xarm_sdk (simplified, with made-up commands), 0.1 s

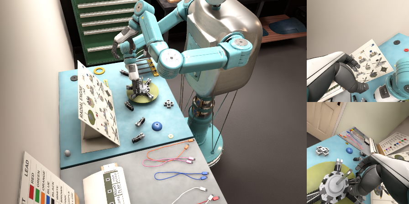R 446 2 92, -8 8 -99, 17 98 7, 52, tips 15 13 124, 21 81 125, 4 80 125. L 500 -3 323, 0 0 -100, -98 -22 0, 52, tips 15 -13 125, 21 -80 125, 4 -80 125. Base. Camera 627 930 962, -20 -66 -72, -96 27 2
right.set_servo_cartesian([446.1, 2.2, 91.9, 176.1, -5.0, 170.8])
right.set_gripper_position(462)
right.move_thumb(14.5, 13.1, 123.8)
right.move_index(21.4, 80.6, 125.4)
right.move_middle(3.7, 80.0, 124.9)
left.set_servo_cartesian([499.7, -2.8, 322.7, 179.9, 0.2, -77.3])
left.set_gripper_position(458)
left.move_thumb(15.4, -13.3, 124.5)
left.move_index(20.9, -80.4, 125.2)
left.move_middle(4.3, -79.8, 125.4)
base.move(0.0, 0.0, 0.0)

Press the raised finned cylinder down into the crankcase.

right.set_servo_cartesian([445.3, 3.4, 79.9, 176.1, -4.9, 170.7])
right.set_gripper_position(463)
right.move_thumb(15.5, 13.1, 124.8)
right.move_index(21.3, 80.4, 125.4)
right.move_middle(3.8, 79.3, 124.8)
left.set_servo_cartesian([499.6, -2.9, 322.7, 179.9, 0.1, -77.3])
left.set_gripper_position(461)
left.move_thumb(15.7, -13.1, 124.1)
left.move_index(20.3, -80.3, 125.5)
left.move_middle(4.4, -80.1, 125.7)
base.move(-0.1, -0.1, 0.0)
